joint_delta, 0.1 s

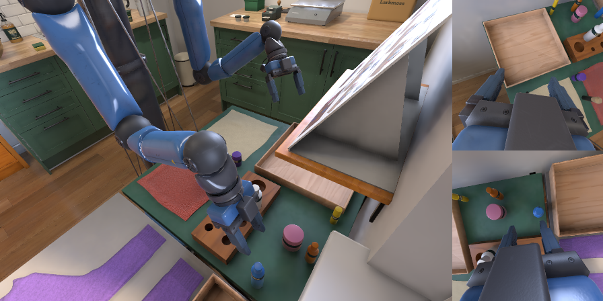R joints 5 24 92 3 -92 -6, 649 -254 136, 40 2 -92, 4 -100 -1, 50. L joints 20 -3 131 30 -98 -38, 480 245 184, 56 -32 -76, -50 -87 0, 94. Torso joints 690. Base. Camera 781 -453 608, -49 55 -68, 79 61 -7

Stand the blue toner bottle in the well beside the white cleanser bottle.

R520537431499522493500 L501500500500500500500 B500500500
